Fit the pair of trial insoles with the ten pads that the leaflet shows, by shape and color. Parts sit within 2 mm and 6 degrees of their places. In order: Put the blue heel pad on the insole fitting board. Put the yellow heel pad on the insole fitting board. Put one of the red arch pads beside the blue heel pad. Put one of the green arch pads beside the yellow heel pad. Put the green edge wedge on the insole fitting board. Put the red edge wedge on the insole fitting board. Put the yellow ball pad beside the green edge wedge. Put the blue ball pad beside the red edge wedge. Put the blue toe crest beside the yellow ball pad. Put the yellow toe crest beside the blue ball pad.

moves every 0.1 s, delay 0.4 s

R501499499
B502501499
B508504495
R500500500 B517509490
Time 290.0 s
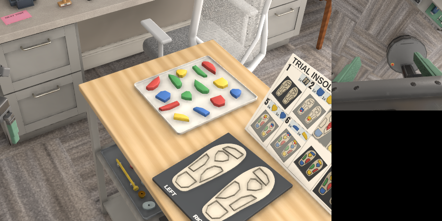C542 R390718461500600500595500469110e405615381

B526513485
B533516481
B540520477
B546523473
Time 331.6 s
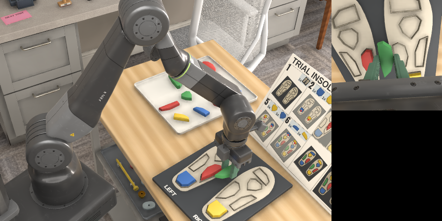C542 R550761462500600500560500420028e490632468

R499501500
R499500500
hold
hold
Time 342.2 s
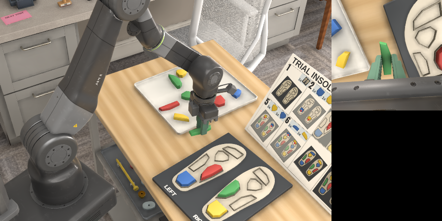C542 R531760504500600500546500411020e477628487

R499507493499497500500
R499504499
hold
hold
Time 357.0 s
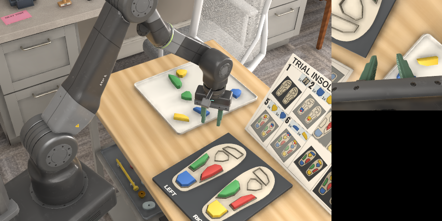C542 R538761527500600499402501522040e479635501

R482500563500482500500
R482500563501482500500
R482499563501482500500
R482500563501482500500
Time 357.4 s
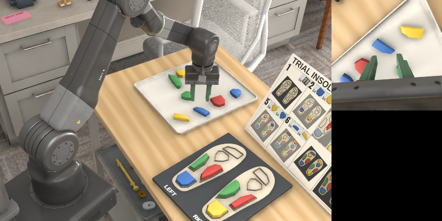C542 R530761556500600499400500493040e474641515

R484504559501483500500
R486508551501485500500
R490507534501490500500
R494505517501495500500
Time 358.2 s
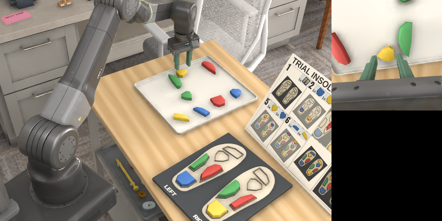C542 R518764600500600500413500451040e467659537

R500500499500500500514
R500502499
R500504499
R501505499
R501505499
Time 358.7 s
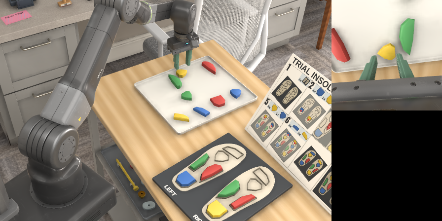C542 R518764601500600500413500451040e467660538

R501505498
R500506498
R500508499
R500509499
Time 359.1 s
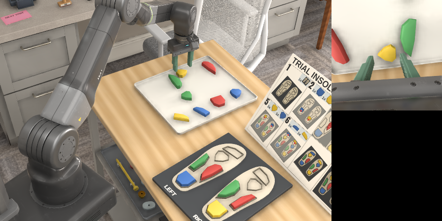C542 R518767601500600500413500451054e468661538

R500508499
R500506499
hold
hold
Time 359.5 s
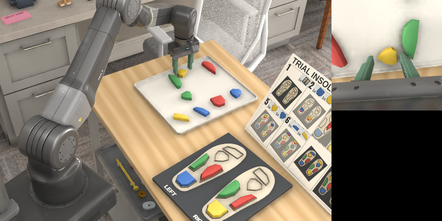C542 R519770601500600500413500451054e468663539

hold
hold
hold
R501499498
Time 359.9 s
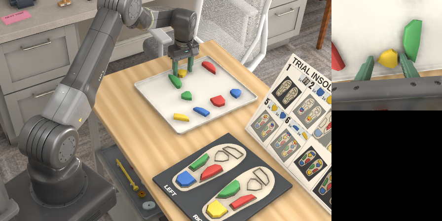C542 R519772601500600500413500451054e469664540

hold
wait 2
R500499499500500500460
R500499499500500500460
R499499499500500500460
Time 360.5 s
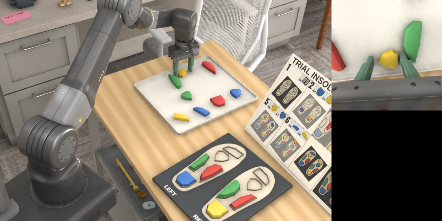C542 R519772600500600500413500451054e469664540

R499499499500500500460
R500499499500500500490
R500499499500500500490
R500497499500500500490
R500493499
R500486499500499500500
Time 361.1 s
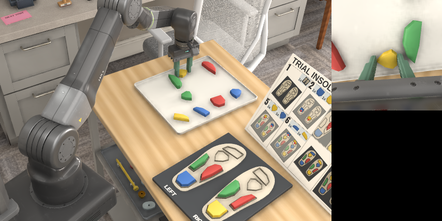C542 R519772600500600500413500451042e469664540

R500477497500498500500
R502474489500491500500
R506479476500480500500
R509488461500468501500
R512495450500458501500
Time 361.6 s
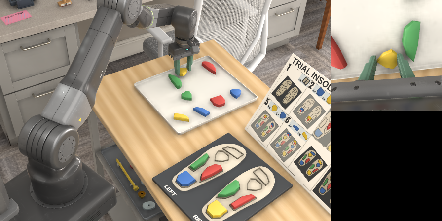C542 R519768600500600499413500450042e468661538

R514498444500453500500
R514499442500451500500
R513499442500451500500
R513499443499451500500
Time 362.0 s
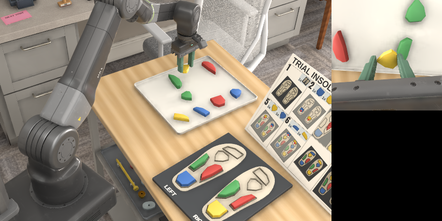C542 R522761588500600500438500422042e470651529

R514499443499450500500
R514499443500450500500
R513499443500451500500
R513499443499451499500
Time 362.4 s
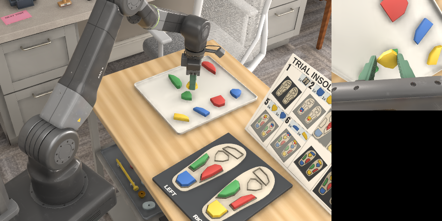C542 R528761563500600501507501400042e473642516

R514499443499450499500
R514500443499450500500
R514499443500451500500
R513499443500451500500
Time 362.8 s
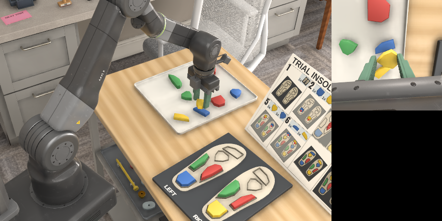C542 R534760538500600500573501432042e478636504

R512499445500452500500
R512500449499455500500
R509502459499464499500
R505506475500477499500
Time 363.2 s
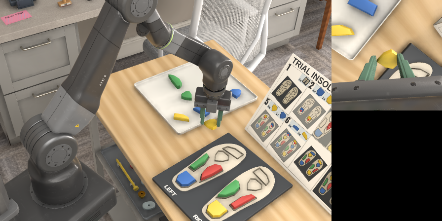C542 R540761516500600500600500491042e481633495

R502507488500488500500
R500506496
R499503500
hold
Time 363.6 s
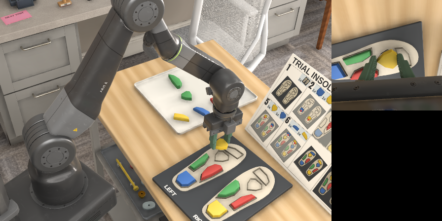C542 R546761493500600500582500557042e486633483

hold
hold
hold
hold
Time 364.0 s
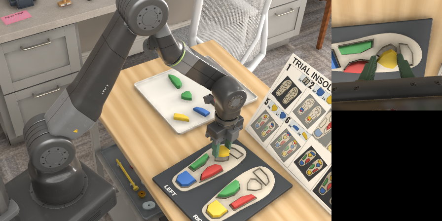C542 R546764491499600500578500562042e488634483

R497499500
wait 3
R499502500
R499505500
R499507500
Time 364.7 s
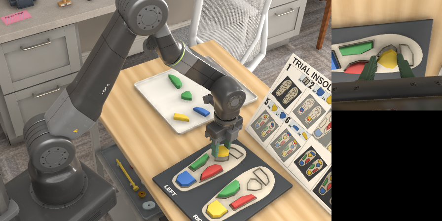C542 R546764491499600500579500562042e488634483

R499507500
R499505500
R499504500
R498503500
R498502500
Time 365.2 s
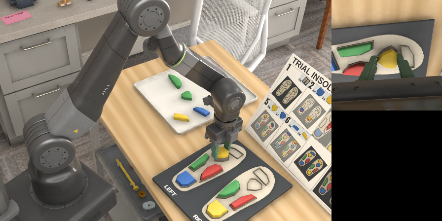C542 R546766491499600500579500562042e489635484

hold
hold
R499500500500500500510
R499500500500500499509
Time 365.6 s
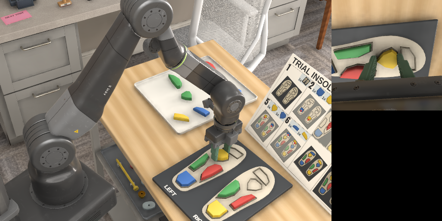C542 R546769491499600500579500562042e490636485

hold
hold
R499498500
R499494500
R499490500
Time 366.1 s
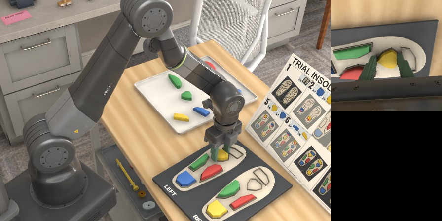C542 R546769491500600500579500562052e490636485

R500484501
R501480505
R504484519
R508492534500499500500
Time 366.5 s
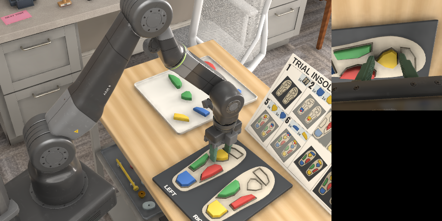C542 R546767491500600500579500562051e489635484

R512498549
R515499559500499500500
R516499563
R516499563500499500500
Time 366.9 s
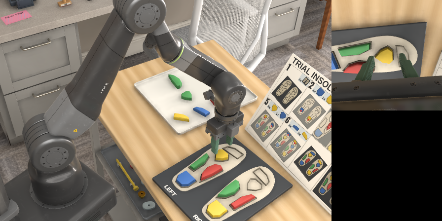C542 R547761495500600500579500562051e486633485

R516499563500498500500
R516500564
R516500564501499500500
R516501562501499500500
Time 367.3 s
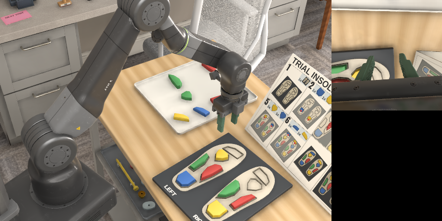C542 R555761523500600499578500563051e489642501

R515504558
R513507551501499499500
R508507534
R504505517
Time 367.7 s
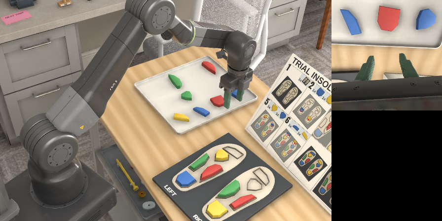C542 R562761551499600499576501565051e493657515

R502502506
R500500501
hold
hold
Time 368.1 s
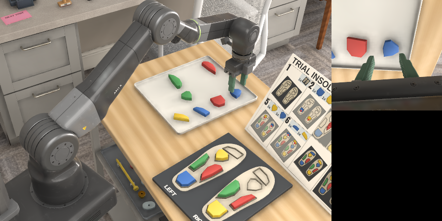C542 R567764570500600499575500566051e495670524

hold
hold
R500499499
R501499499
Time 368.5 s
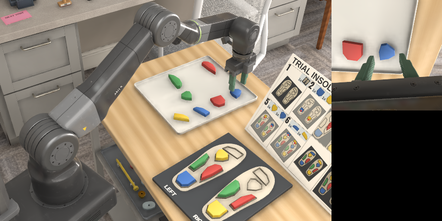C542 R567764571500600500575500566051e495670524

hold
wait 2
R498505499
R498511499
R499514500
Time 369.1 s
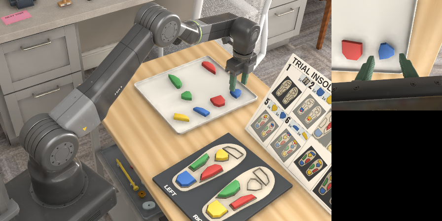C542 R568764571500600500575500566051e496670524

R499514500
R499511500
R499507499
R499503499
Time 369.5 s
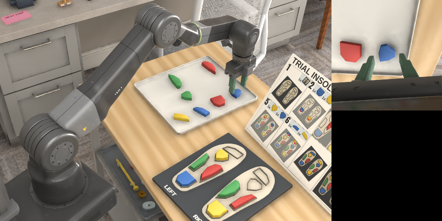C542 R568768571500600500575500566051e496672525

hold
hold
R499499500500499500460
R499499500500499500460
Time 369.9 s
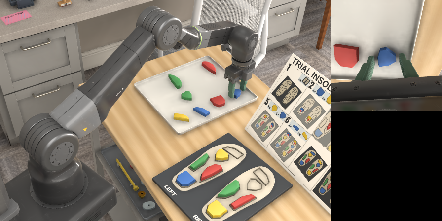C542 R568772571500600500575500566051e497674525

R499499500500500500460
hold
hold
R500499499500500500462
hold
